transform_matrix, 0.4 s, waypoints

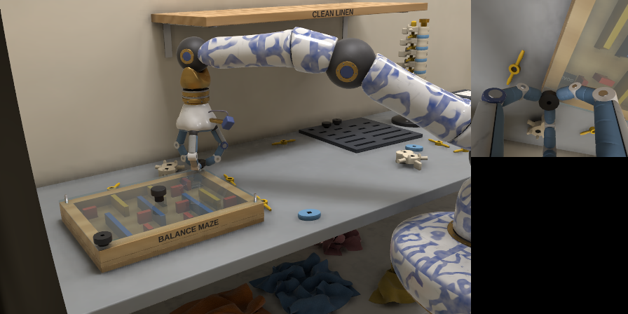R 509 421 52, 0 1 -100, 17 98 1, 26, tips 0 -22 132, 20 9 132, -16 10 133. Base. Camera -462 912 433, 81 -49 -32, -53 -85 -3
matrix: -0.985 0.173 -0.001 0.509 0.173 0.985 0.015 0.421 0.004 0.014 -1.000 0.052; gripper: 0.026; thumb: 0.000 -0.022 0.132; index: 0.020 0.009 0.132; middle: -0.016 0.010 0.133
base: 0.000 0.000 0.000

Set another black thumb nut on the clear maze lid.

matrix: -0.433 0.902 -0.002 0.510 0.901 0.433 0.013 0.419 0.013 0.004 -1.000 0.051; gripper: 0.010; thumb: 0.000 -0.021 0.132; index: 0.014 0.008 0.130; middle: -0.015 0.007 0.132
